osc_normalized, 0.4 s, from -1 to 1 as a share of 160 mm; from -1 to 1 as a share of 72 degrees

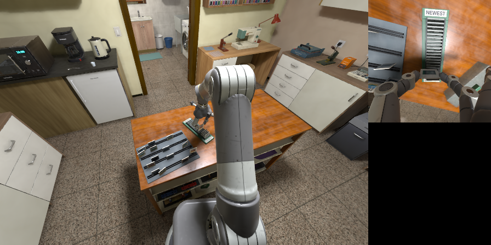R 653 -11 126, 3 -5 -100, 57 -82 5, 45, tips 0 -35 176, 30 126 156, 0 33 179, -30 126 156. Camera 20 151 832, 68 -5 -73, -7 -100 0

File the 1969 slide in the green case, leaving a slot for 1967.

[0.069, -0.071, -0.023, 0.001, 0.000, 0.002, 0.60, 0.000, 0.000, 0.000, 0.000, 0.000, 0.000, 0.000, 0.000, 0.000, 0.000, 0.000, 0.000]
